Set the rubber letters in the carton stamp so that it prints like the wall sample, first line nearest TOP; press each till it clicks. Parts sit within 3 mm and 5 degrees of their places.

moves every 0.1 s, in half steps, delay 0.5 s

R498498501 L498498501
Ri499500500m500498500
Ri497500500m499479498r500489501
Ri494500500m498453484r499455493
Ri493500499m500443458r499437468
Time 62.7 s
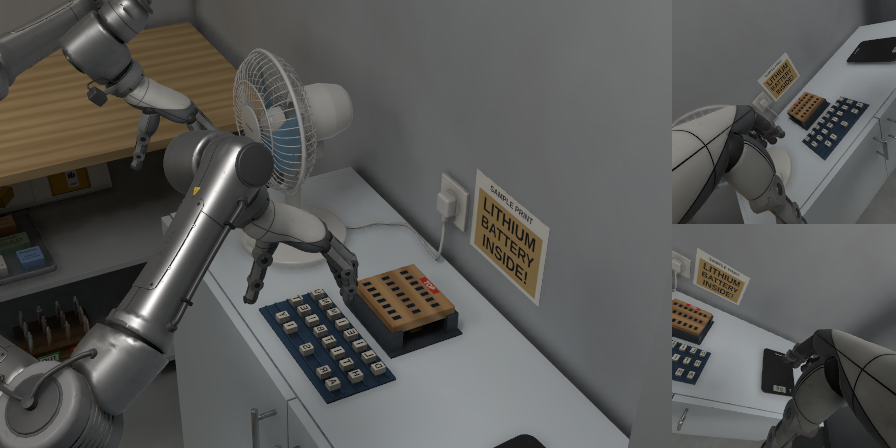C534 R488709525500600500599500515104t509490633i525612635m507613635r489613631e427696452 L435721624500600500401500485104t509510633i525388635m506387635r489387631e400682706

Rm501461455r500449443
Rm502485469r500478451
Rm501496488r501496479
Rm500499493r501500494
Rt500502501i499498501m500500495r501501497
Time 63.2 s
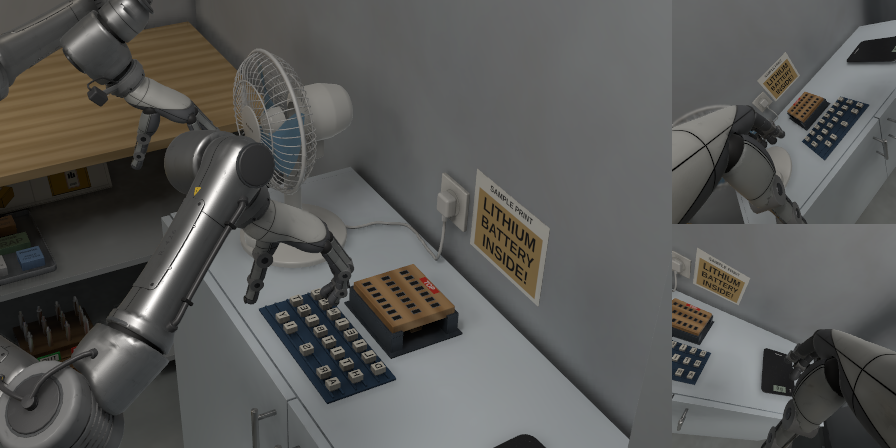C534 R488709525500600500599500515081t509490633i519612635m505562615r488565621e427696452 L435721624500600500401500485104t509510633i525388635m506387635r489387631e400682706

R493504515500498500500t501506501i500491502 L496488501
R489512538500494500500t501509500i500487501 L496472501e494476500
R485522563500492500500t501510500i500487500 L498454501e489454498
R481530584500490500500i500490499 L498440501e489452498
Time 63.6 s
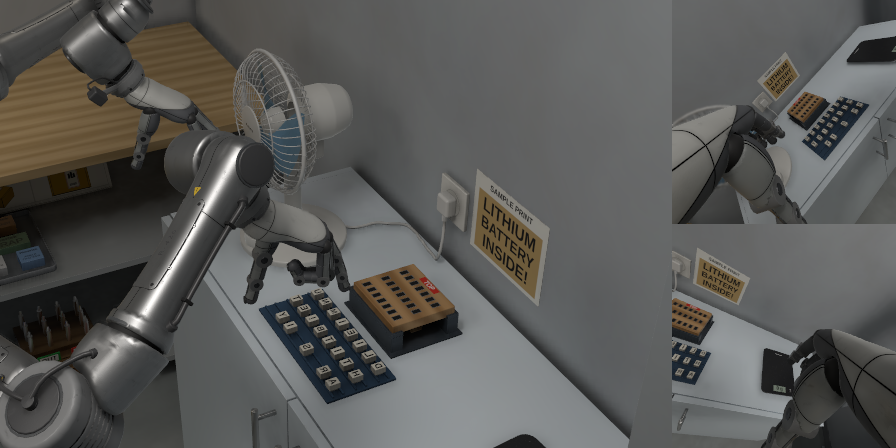C534 R488709525500600500599500515074t509490633i517612634m507547584r488543575e427696452 L435721624500600500401500485104t509510633i525388635m506387635r489387631e400682706

R479538591499488498500i500491500 L498434501e492460495
R479542591499488498500t501502498i500490500 L498432501e492460495
R478548589502488499500t501505500i500490500 L496432501e483448494
R479552587502486499500t501508500i500490500 L496432501e481450494
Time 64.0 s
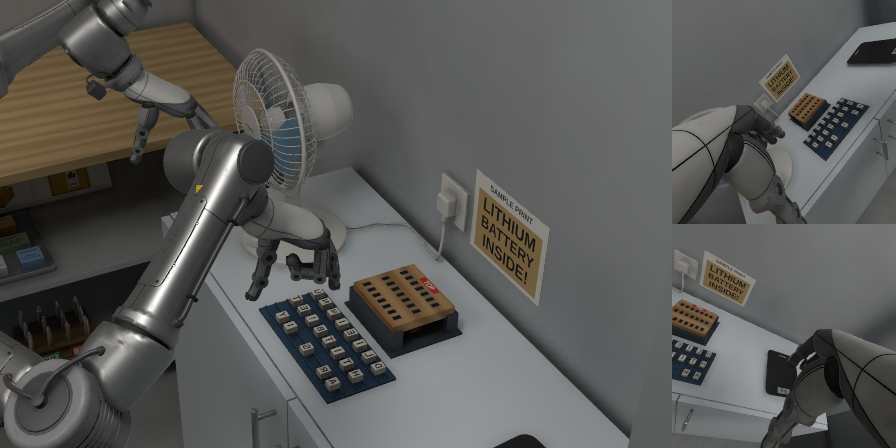C534 R486711531500600500598500517061t510496634i516600636m507547580r489544571e428697453 L435717624500600500401500485104t509510633i525388635m506387635r489387631e400680706

R480558582500486500500t502510500i500490500 L497434499
R482562577500488500500t502511500i500489500 L497438499e492468490
R484568572502488499500t502510500i500496500 L497450499e487468494
R484576564502488499500t502509500i500496500 L497464499e486472497
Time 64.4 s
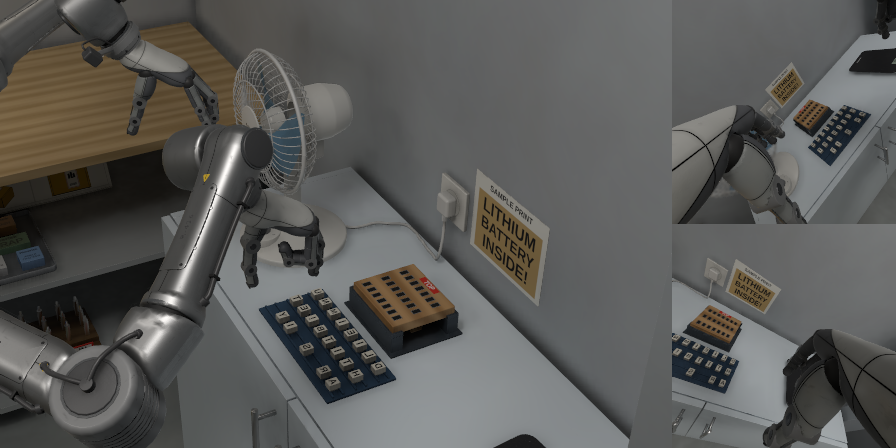C534 R482720550500600499597500526048t511504634i516588635m507547580r489544571e436702464 L435703624500600500401500485104t509510633i525388635m506387635r489387631e397670705

R485580551502488499500t501508500 L497476499e491484499
R490580536502488499500t502509500
R493570522502490499500t500503500i500495499
R497552510502494499500t501513497i502483495m500500497r500500497
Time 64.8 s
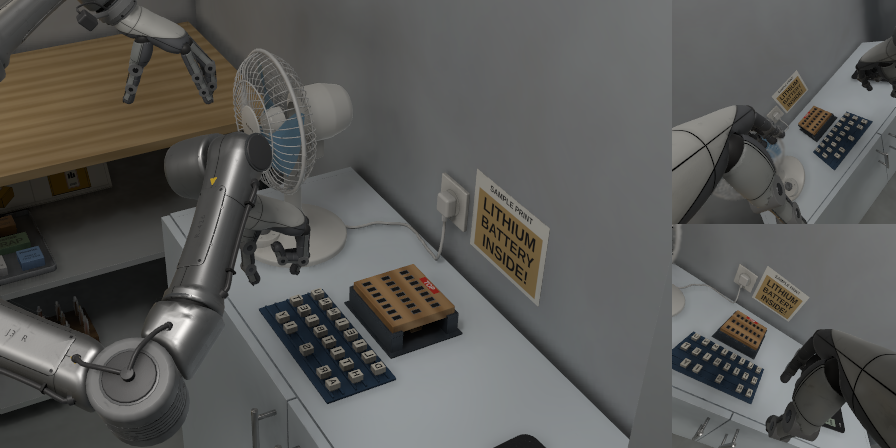C534 R479734568500600499594500535029t513516634i516575635m507547580r489544571e442709476 L435690624500600500401500485104t509510633i525388635m506387635r489387631e394660703

R498532501500496500500t500500501i499500500m500500501r500499500
Rt499499500i499504501m500500501r500500501
Rt500497501i499509502
R497498499
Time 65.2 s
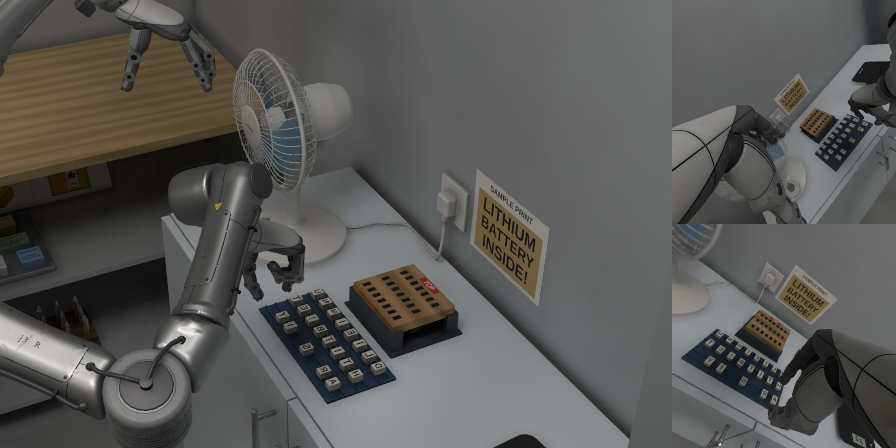C534 R477751578500600500590500543017t515526634i517573635m507547580r489544571e443719482 L435686624500600500401500485104t509510633i525388635m506387635r489387631e392656703

hold
hold
hold
R496496500
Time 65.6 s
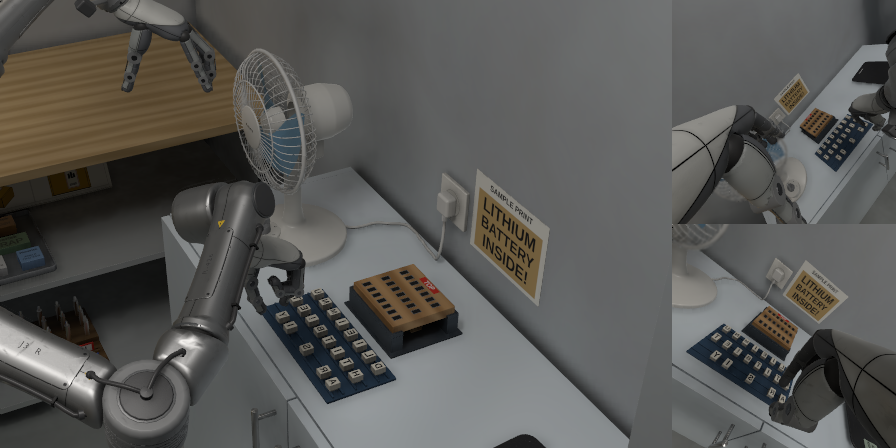C534 R477757579500600500589500545013t515529634i517569635m507547580r489543571e442723482 L435686624500600500401500485104t509510633i525388635m506387635r489387631e392656703

hold
L495496498
hold
L497498499
B501500500
B507503500
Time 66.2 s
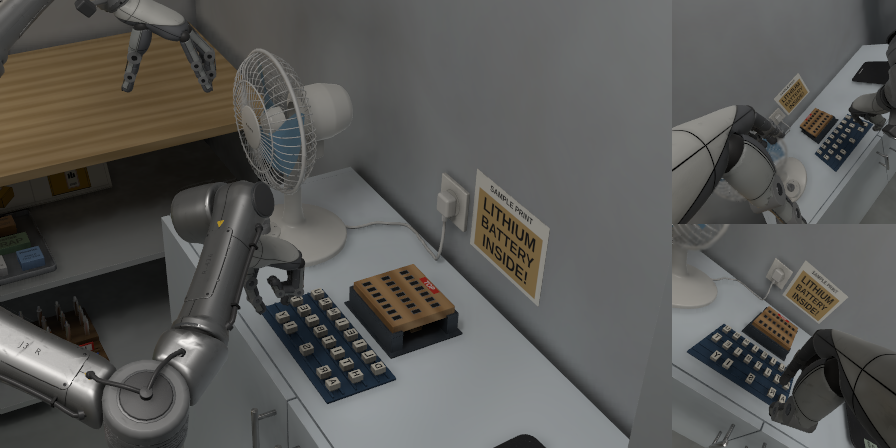C534 R476757579500600500589500545014t515529634i517571635m507547580r489544572e442723482 L435686624500600500401500485104t509510633i525388635m506387635r489387631e392656703

B518507500
R503502501500500500500 B529511500
B538515500
B543517500
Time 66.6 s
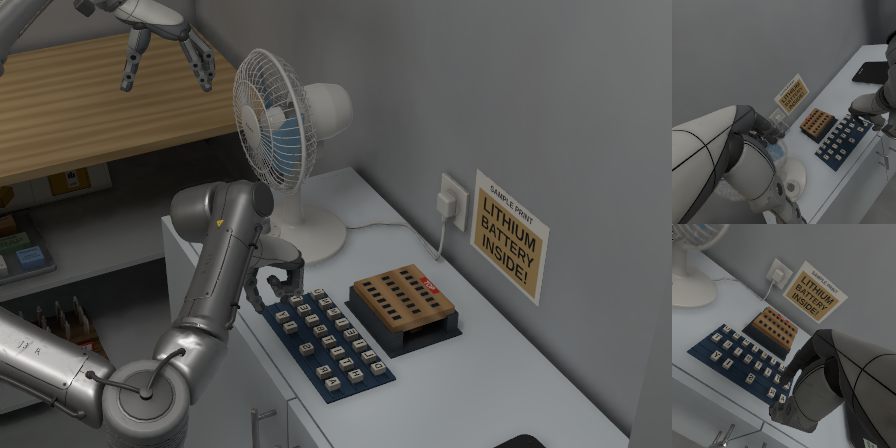C534 R476757579500600500589500545014t515529634i517571635m507547580r489544572e442723482 L435686624500600500401500485104t509510633i525388635m506387635r489387631e392656703

B544517500
B541516500
B536514500
B526510500
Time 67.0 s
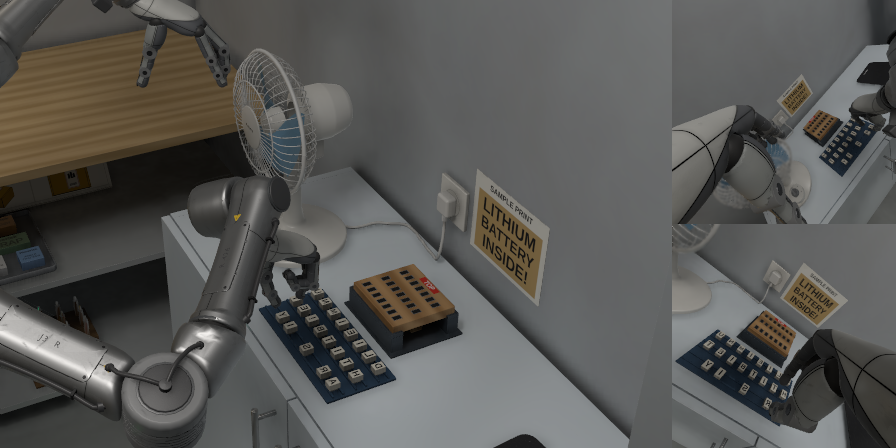C534 R484757583500600500589500545014t515529634i517571635m507547580r489544572e449723486 L443685628500600500401500485104t509510633i525388635m506387635r489387631e398656706

B514505500
hold
hold
hold
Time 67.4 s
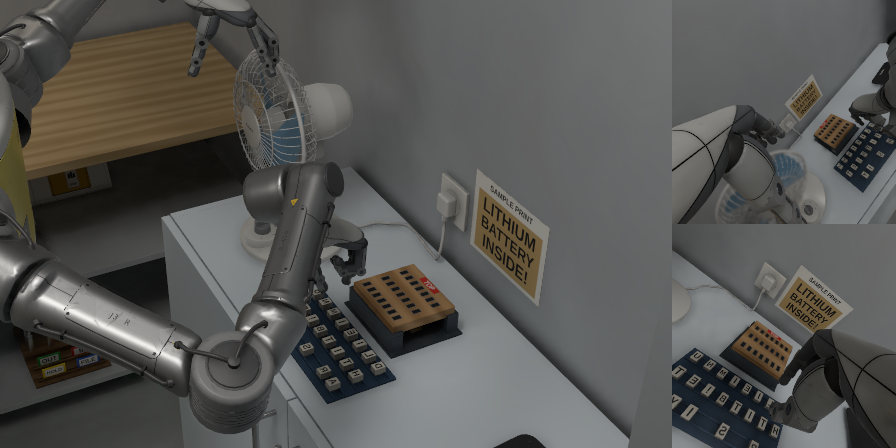C534 R504757594500600500589500545014t515529634i517571635m507547580r489544572e469723497 L462686640499600500401499485104t509510633i525388635m506387635r489387631e419655718

hold
hold
hold
hold
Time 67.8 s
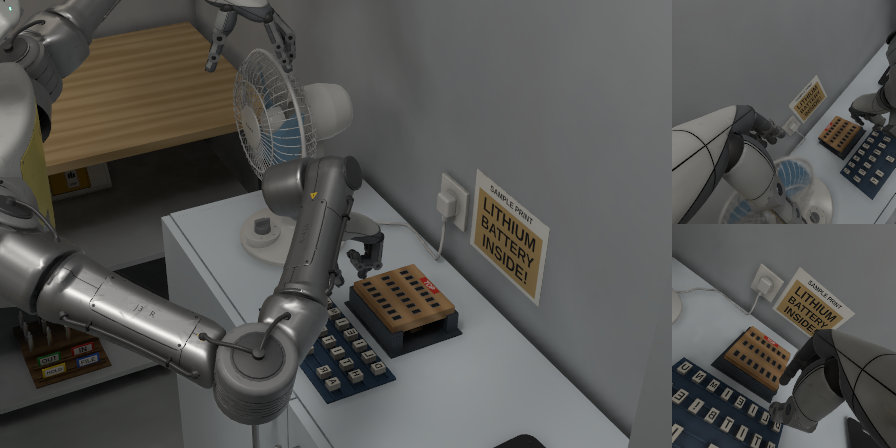C534 R507757596500600500589500545014t515529634i517572635m507547580r489544572e473723499 L465686642500600500401500485104t509510633i525388635m506387635r489387631e422655720

hold
hold
hold
R506520493
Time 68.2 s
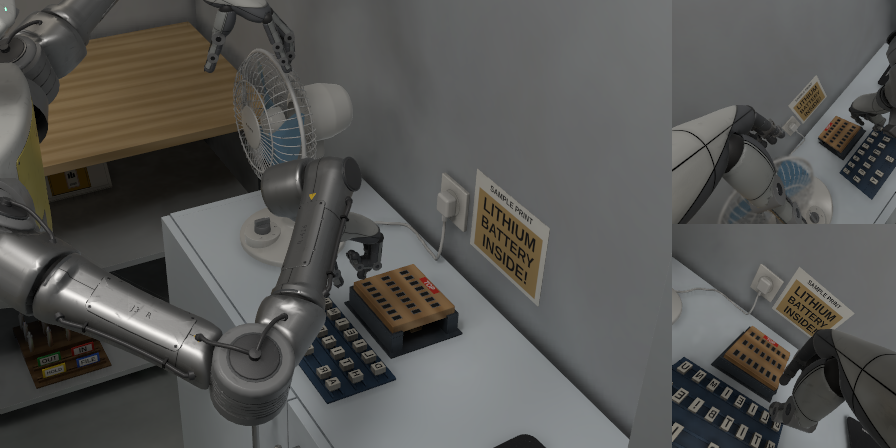C534 R507757596500600500589500545014t515529634i517572635m507547580r489544572e473723499 L466686642499600500401499485104t509510633i525388635m506387635r489387631e422656720

R513542484
R521560477
R524572474
R524582474
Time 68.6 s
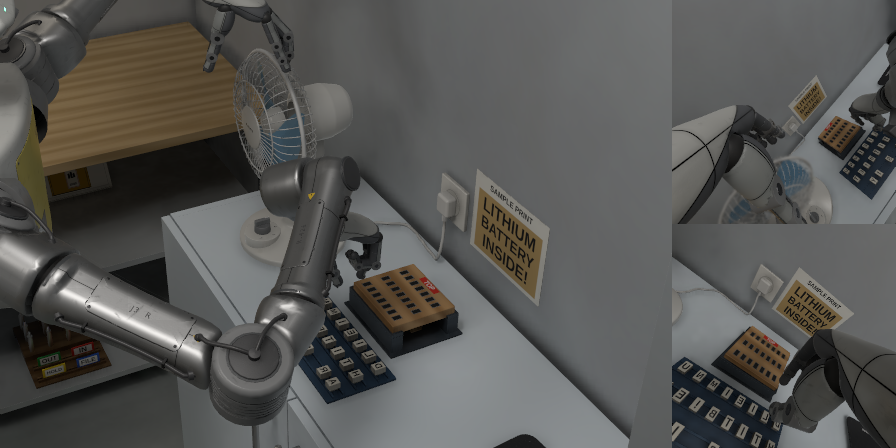C534 R507757596500600500589500545014t515529634i517572635m507547580r489544572e472723499 L465686641500600500401500485104t509510633i525388635m506387635r489387631e422656720

R521580475e475544486
R514566482
R507548491
R502524495
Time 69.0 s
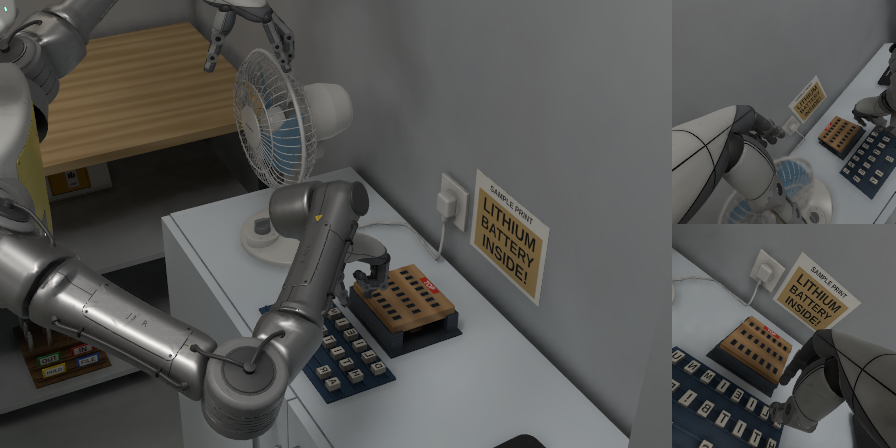C534 R510767593500600500589501545014t515529634i517572635m507547580r489544572e470727497 L465686641500600500401500485104t509510633i525388635m506387635r489387631e422656720

R499506498
hold
hold
hold
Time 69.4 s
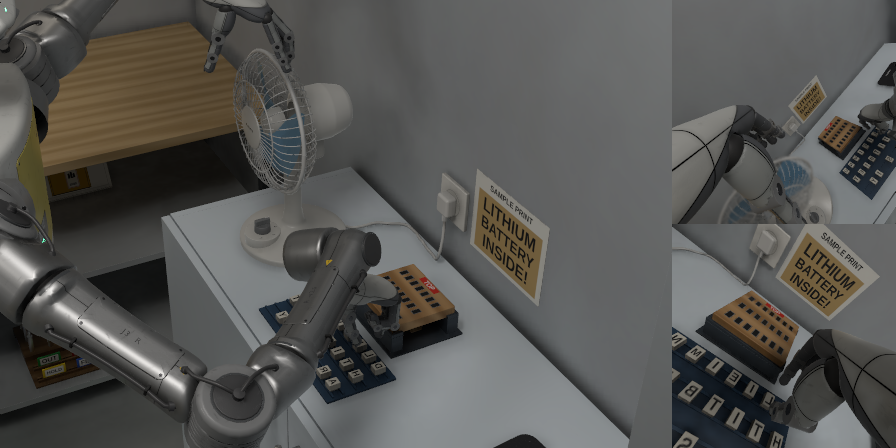C534 R515783588500600500589501545014t515529634i517572635m507547580r489544572e466735493 L465686641500600500401500485104t509510633i525388635m506387635r489387631e422656720

R498508501
R499516503500502500500
R498520501
R498520501
R498518501
R497514499
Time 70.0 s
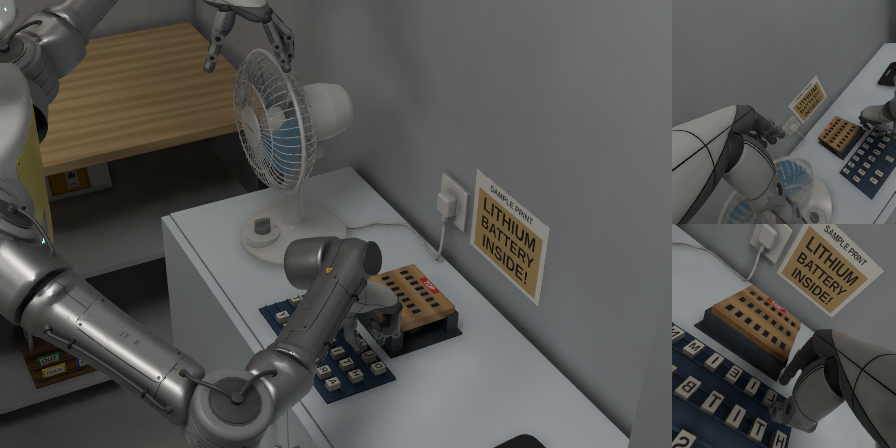C534 R515785588500600500589500545014t515529634i517572635m507547580r489544572e465736493 L465686641500600500401500485104t509510633i525388635m506387635r489387631e422656720

R497508499
hold
hold
hold
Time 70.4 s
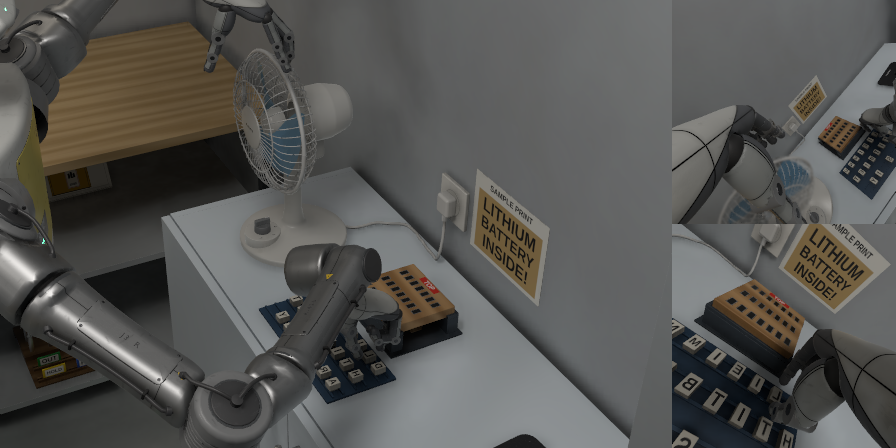C534 R515790588500600500590500544014t515529634i517572635m507547580r489544572e464739494 L465686641500600500401500485104t509510633i525388635m506387635r489387631e422656720

Rt500503501i499499501
Rt501504501i500497501
Rt501505500i500496500
Rt501506500i501493500
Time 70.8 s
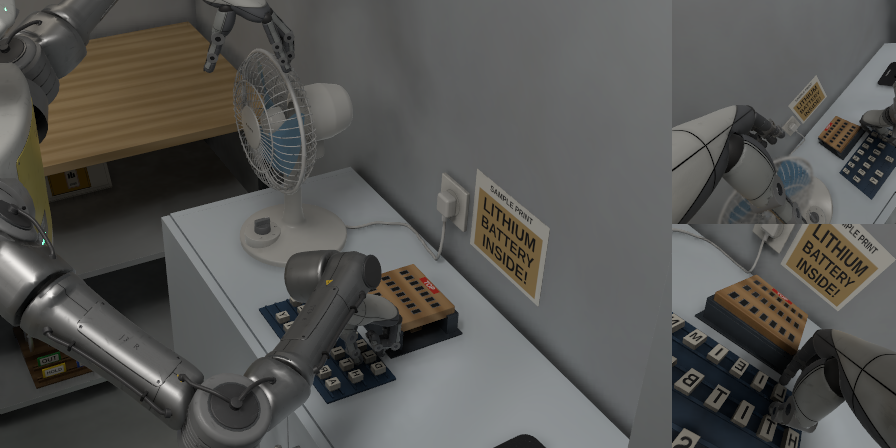C534 R515791588500600500590500544014t515529634i517572635m507547580r489544572e464739494 L465686641500600500401500485104t509510633i525388635m506387635r489387631e422656720

Rt501505500i501494500
Rt500502499i500497499
Rt501509497i501491497m500500498r500500498
Rt501515494i502485494m500500496r500500497
R498486501t502518494i503484494r500500497
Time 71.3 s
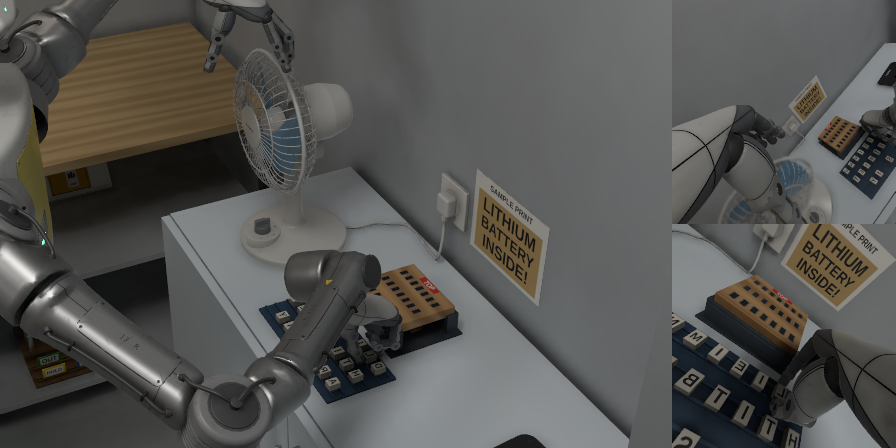C534 R515791588500600500590500544008t516534635i517568636m507547580r489544572e464739494 L465686641500600500401500485104t509510633i525388635m506387635r489387631e422656720

R500462500t502518494i503483494m500500497r500500497
R503438503t501518495m500500497r500500497e514474503
R509422507t502517495m500500497r500500497e518470508
R518416514t502517495m500500497r500500497
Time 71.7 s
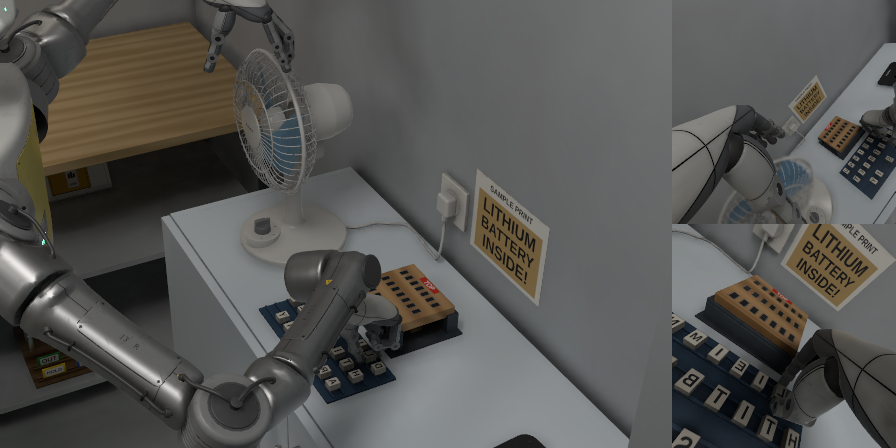C534 R515791588500600500590500544006t516535634i517566636m507547579r489544570e464739494 L465686641500600500401500485104t509510633i525388635m506387635r489387631e422656720

R530420523500500500500t502517494m500500497r500501497
R545434534t502517494m500500497r500501497
R558456546t502517494m500500497r500501497
R567482552t502517494m500500497r500501498
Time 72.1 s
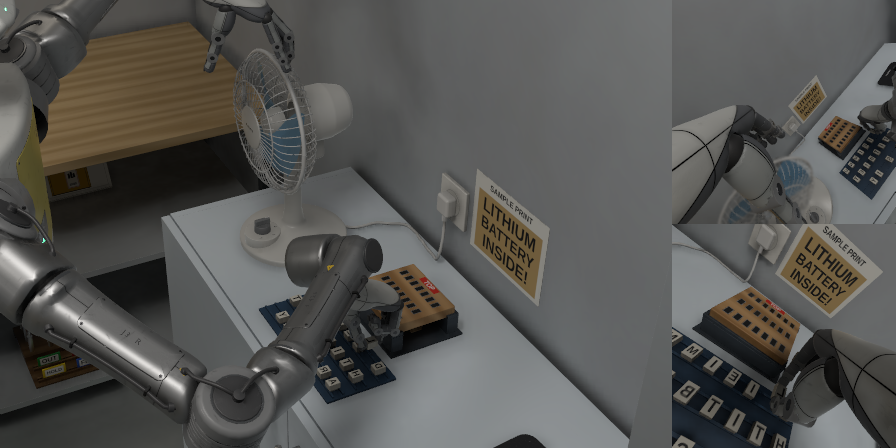C534 R516780589500600500590500545005t516535634i518566635m507547574r489544566e466734494 L465686641500600500401500485104t509510633i525388635m506387635r489387631e422656720

R568506551t502517494m500501498
R563524549t502517495m500501498r500501499e514512572
R555536543t502517495
R542538533t502517495
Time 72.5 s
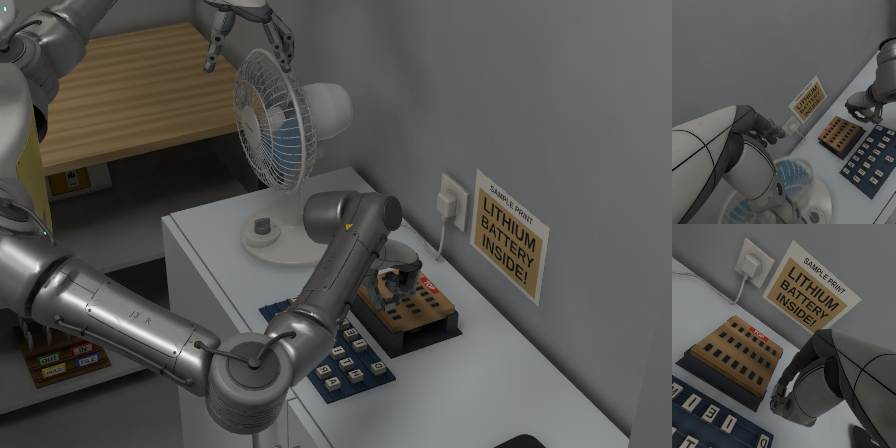C534 R524767595500600500590500545005t516536634i518566635m507548571r489545562e471727500 L465686641500600500401500485104t509510633i525388635m506387635r489387631e422656720

R527534520t502517494
R514524508t502517494
R503512501t502517494
Rt502517494
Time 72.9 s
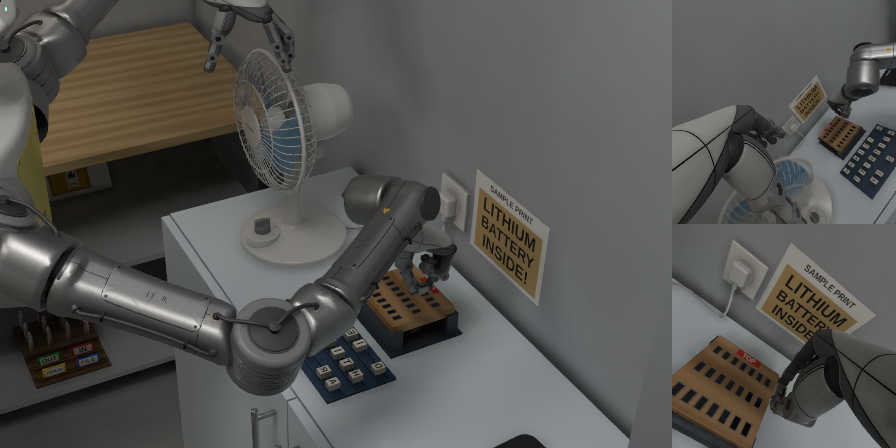C534 R538769606499600500589501545005t516536634i518566635m507549568r489546560e477726515 L465686641500600500401500485104t509510633i525388635m506387635r489387631e422656720

Rt502517494
R499498498t502517494
R499504498t502517495
R500512500502502499500
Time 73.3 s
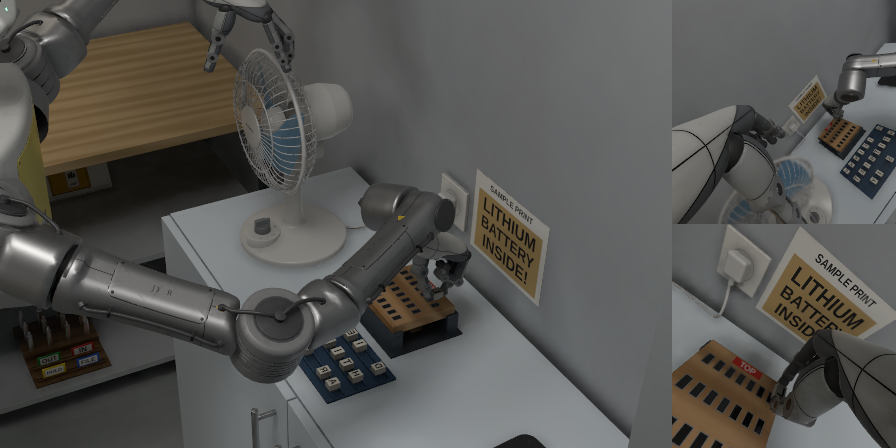C534 R544776610499600500590501545006t516536634i517566635m507549567r489546560e477728523 L465686641500600500401500485104t509510633i525388635m506387635r489387631e422656720

R497516499502504499500
R497512499
R497508499
R497504499
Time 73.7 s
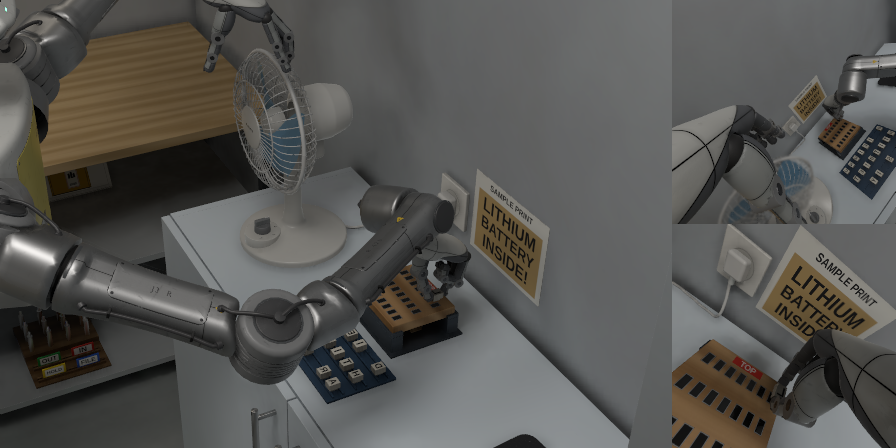C534 R544776610500600500590500545006t516535634i517566635m507549567r489546560e477728523 L465686642500600500401500485104t509510633i525388635m506387635r489387631e422656720

R497504499
hold
hold
Rt501509498i501492498
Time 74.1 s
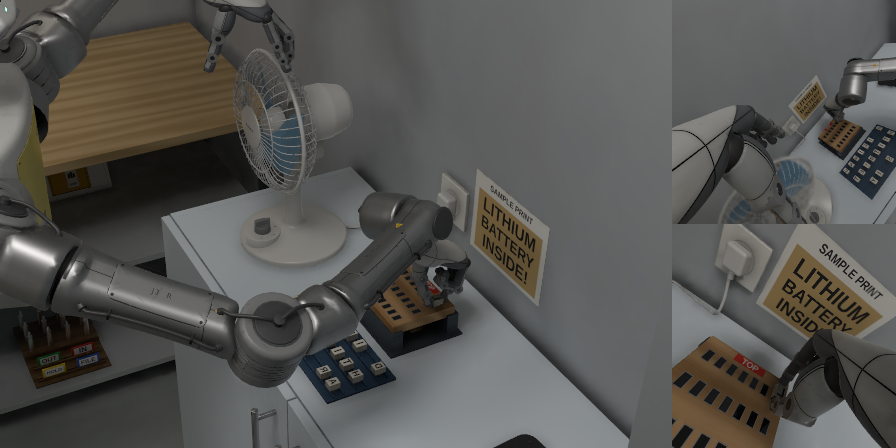C534 R544779610500600501590500543006t516535634i518566635m507549567r489546560e477730523 L465686641500600500401500485104t509510633i525388635m506387635r489387631e422656720

Rt500499500i500499500
Ri500501500
hold
Rt500499500i500501500
Ri500501500
Rt499496500i500505500
Rt499495500i500506500
Rt499495500
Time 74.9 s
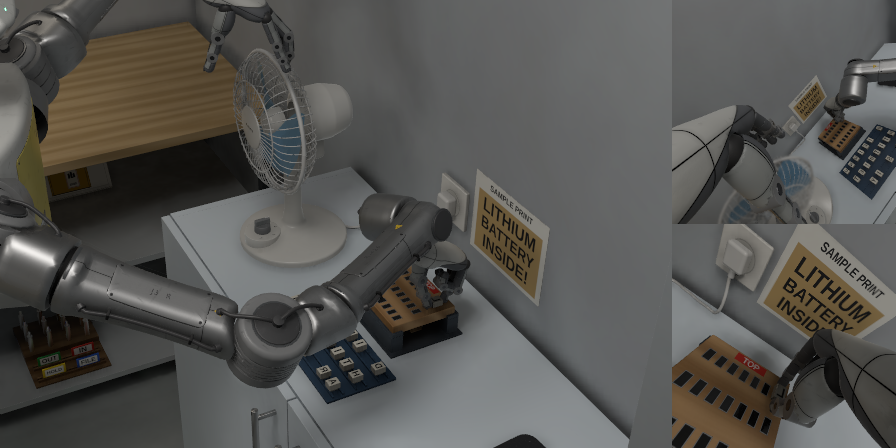C534 R544780610500600501590499543008t516533634i517567636m507549567r489546560e476730523 L465686641500600500401500485104t509510633i525388635m506387635r489387631e422656720

Rt499495500i499504500
R497494499
R497482499
R494476496t500501500m500498513r500497511
R484480491t501508499i501494499m500498512r500497510
R476488488t500501500i499500500m499500510r500499508
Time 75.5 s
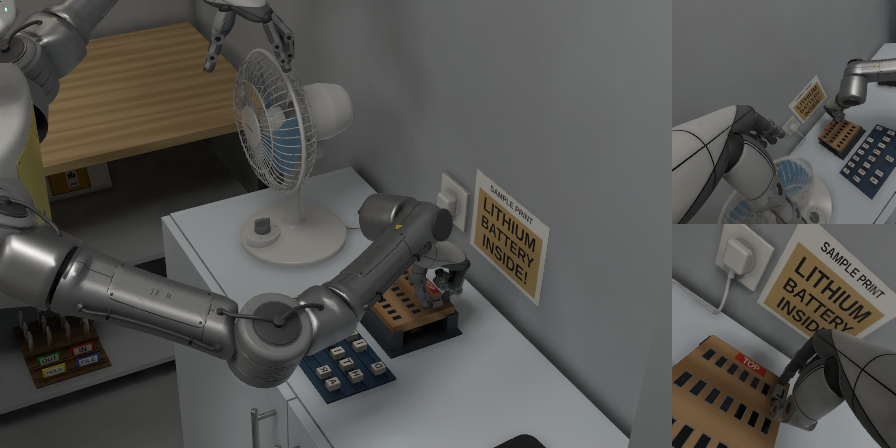C534 R544780610500600501590500543014t515530634i518572635m507549567r489546560e477730523 L465686642500600500401500485104t509510633i525388635m506387635r489387631e422656720

R474496488t500501500i500499500
R480504493t500506499i500494499m500501499r500500499e496510495
R490512495498500501500t500499500i499500500m501500500r500500501e495514504
R497516499t500505499i500495499m500500499r500500499
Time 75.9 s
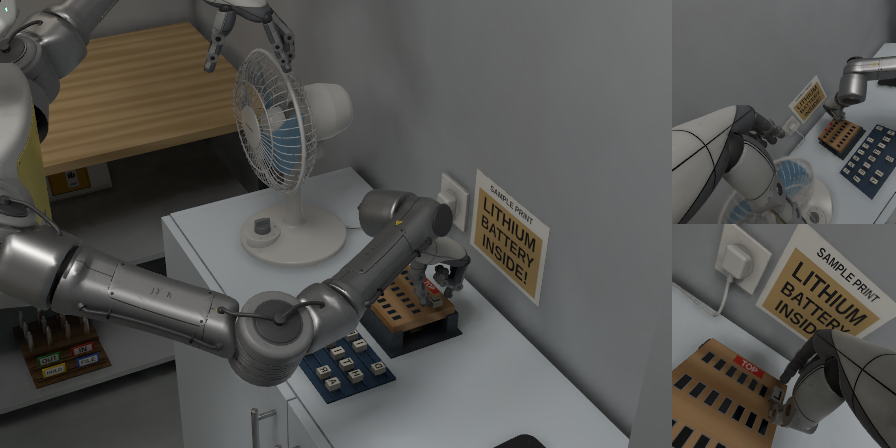C534 R544777610500600501590499543018t515527634i517574635m507547571r489545563e477729523 L465686642500600500401500485104t509510633i525388635m506387635r489387631e422656720

R499520498t499496501i499503501m500500501r500500501
R499522496i499505502
Ri499506502
Ri499507502
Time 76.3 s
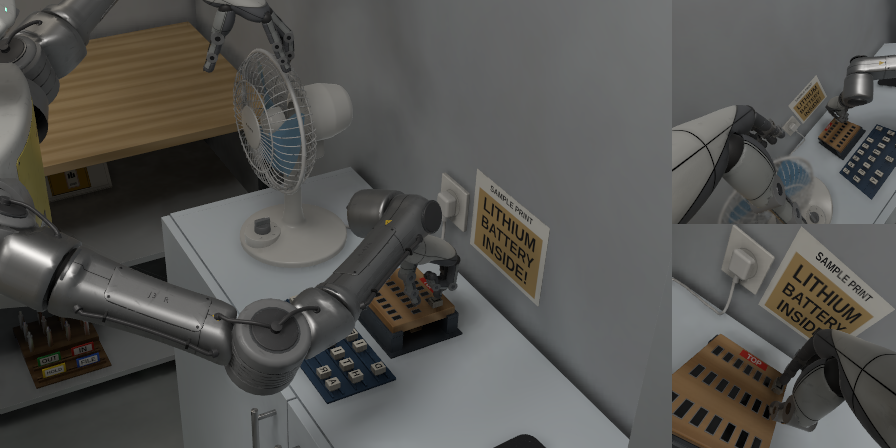C534 R539776608501600501590499543011t515532634i517571635m507547580r489544570e476729519 L465686641500600500401500485104t509510633i525388635m506387635r489387631e422656720

R499520496i499508502
Ri499509502
R491508493i499510503
R481488488i499511503
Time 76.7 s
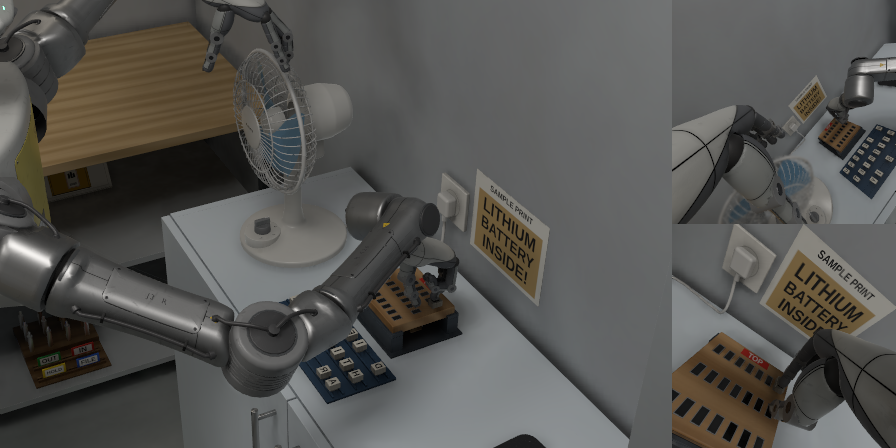C534 R539777608501600501590498543011t515531634i517568634m507547580r489544571e476730519 L465686641500600500401500485104t509510633i525388635m506387635r489387631e422655720

R458472480499498503500i499509502
R430462467i500502500
R409474457i500495499e483504438
R404502455e476518441
